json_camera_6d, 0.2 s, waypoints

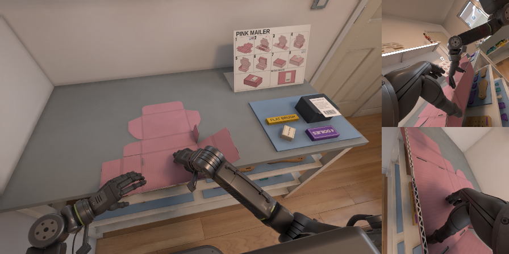R -21 154 665, 8 54 84, -79 -48 38, 81, tips 12 -11 103, 18 89 104, 3 89 105, -11 90 102, -23 88 86. L -171 200 530, 53 13 84, -57 79 24, 81, tips 13 11 103, 18 -89 104, 3 -89 105, -11 -90 102, -24 -88 86. Base. Head -11 50. Camera 623, 0 -64 -77
{"right": {"position": [-0.021, 0.154, 0.665], "rotation": [-0.607, 0.693, -0.389, -0.791, -0.478, 0.382], "gripper": 0.081, "thumb": [0.012, -0.011, 0.103], "index": [0.018, 0.089, 0.104], "middle": [0.003, 0.089, 0.105], "ring": [-0.011, 0.090, 0.102], "little": [-0.023, 0.088, 0.086]}, "left": {"position": [-0.171, 0.200, 0.530], "rotation": [0.625, 0.604, -0.495, -0.571, 0.786, 0.237], "gripper": 0.081, "thumb": [0.013, 0.011, 0.103], "index": [0.018, -0.089, 0.104], "middle": [0.003, -0.089, 0.105], "ring": [-0.011, -0.090, 0.102], "little": [-0.024, -0.088, 0.086]}, "base": [0.000, 0.000, 0.000], "head": [-0.200, 0.880]}

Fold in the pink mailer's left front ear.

{"right": {"position": [-0.020, 0.160, 0.671], "rotation": [-0.606, 0.693, -0.391, -0.791, -0.471, 0.391], "gripper": 0.081, "thumb": [0.013, -0.011, 0.103], "index": [0.018, 0.089, 0.104], "middle": [0.003, 0.090, 0.106], "ring": [-0.011, 0.090, 0.102], "little": [-0.023, 0.088, 0.086]}, "left": {"position": [-0.184, 0.189, 0.543], "rotation": [0.612, 0.612, -0.502, -0.558, 0.783, 0.275], "gripper": 0.081, "thumb": [0.013, 0.011, 0.103], "index": [0.018, -0.090, 0.104], "middle": [0.003, -0.089, 0.105], "ring": [-0.011, -0.090, 0.102], "little": [-0.024, -0.088, 0.086]}, "base": [0.000, 0.000, 0.000], "head": [-0.199, 0.880]}
